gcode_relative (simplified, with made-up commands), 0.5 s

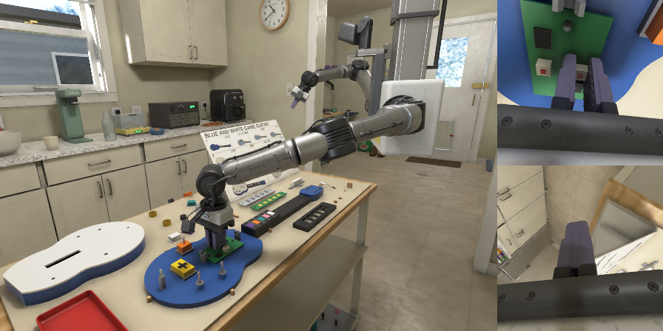R 481 -366 332, 52 0 -85, -85 0 -52, 0. L 567 648 43, 0 0 -100, 91 -42 0, 13. Base. Camera 298 1249 436, 26 -93 -27, -96 -27 -3

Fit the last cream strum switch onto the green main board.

T2 G91 G1 X-0.4 Y0.1 Z0.6 A0.0 B0.0 C0.0 S29.9
